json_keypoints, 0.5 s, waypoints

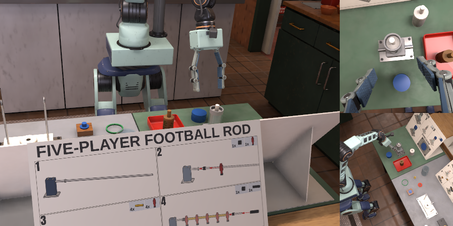R 523 166 159, 38 4 -92, 19 -98 3, 85. Camera 1568 -290 686, -83 26 -50, 26 96 7
{"arm": {"points": [477.7, 160.9, 270.2, 513.6, 217.5, 157.8, 533.0, 114.9, 160.8]}}

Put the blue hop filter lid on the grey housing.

{"arm": {"points": [477.1, 159.7, 210.6, 468.3, 210.9, 90.5, 501.1, 111.6, 91.3]}}
